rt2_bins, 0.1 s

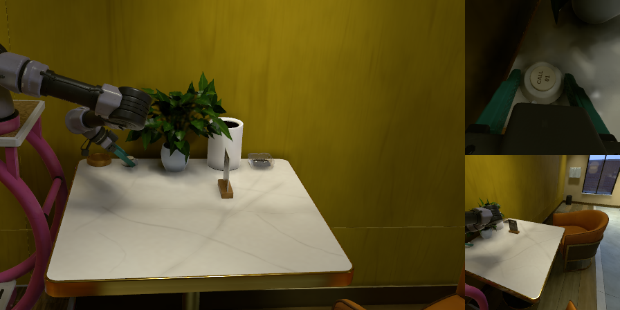R 618 213 764, 68 18 -71, 26 -97 0, 60. Camera 724 -1682 1571, 14 92 -38, 99 -12 6

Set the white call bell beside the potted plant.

0 127 127 134 128 128 128 95
